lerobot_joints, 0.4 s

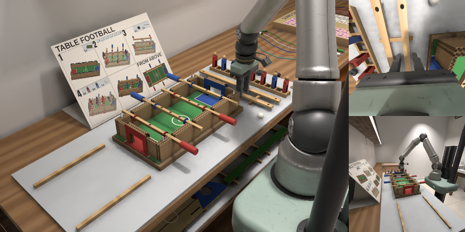R joints 54 27 21 116 -15 39 -23, 404 -271 44, 0 0 -100, 2 100 0, 31. Torso joints 430. Base. Camera -188 711 715, 57 -59 -57, -74 -67 -4
{"j1.pos": 53.7, "j2.pos": 27.3, "j3.pos": 20.5, "j4.pos": 115.7, "j5.pos": -14.5, "j6.pos": 39.5, "j7.pos": -22.8, "grip.pos": 29, "t1.pos": 430.0, "forward.pos": 0.0, "left.pos": 0.0, "turn_left.pos": 0.0}

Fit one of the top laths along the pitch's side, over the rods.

{"j1.pos": 53.2, "j2.pos": 28.4, "j3.pos": 19.9, "j4.pos": 115.9, "j5.pos": -15.2, "j6.pos": 37.9, "j7.pos": -22.2, "grip.pos": 29, "t1.pos": 430.0, "forward.pos": 0.0, "left.pos": -0.2, "turn_left.pos": 0.0}
